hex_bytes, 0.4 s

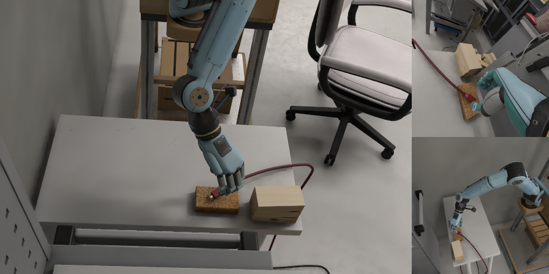R 133 859 559, 0 100 0, 72 0 -69, 41, tips 15 19 124, 21 75 125, 4 75 125, -13 74 121, -27 77 110. Camera 964, 8 78 62, 99 -10 0

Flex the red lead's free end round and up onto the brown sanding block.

9556B25B580080080093C800800800800800800800800800800800800800800800
